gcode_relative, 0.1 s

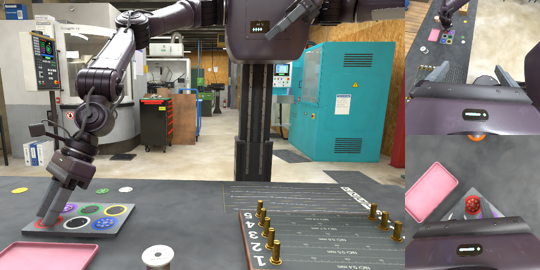R 614 -507 28, 38 -35 -86, -67 -74 0, 35. L 305 -17 428, 5 -73 -68, -100 -6 -1, 110. Camera 1062 -185 277, -98 -4 -19, -4 100 1

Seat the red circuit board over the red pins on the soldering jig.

T1 G91 G1 X0.8 Y0.1 Z-0.2 A0.0 B-0.1 C0.0 S45.6
